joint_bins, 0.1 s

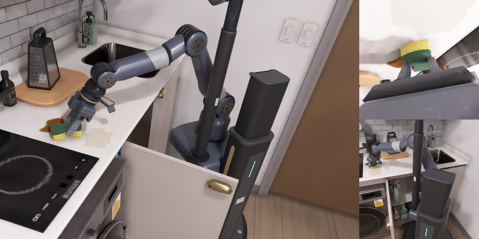R joints -91 41 62 -4 46 7, 64 655 486, 4 52 -85, -100 8 0, 40. Torso joints 426. Camera -806 841 1123, 68 -50 -54, -51 -85 15

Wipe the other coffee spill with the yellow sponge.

132 128 127 131 128 122 85 128
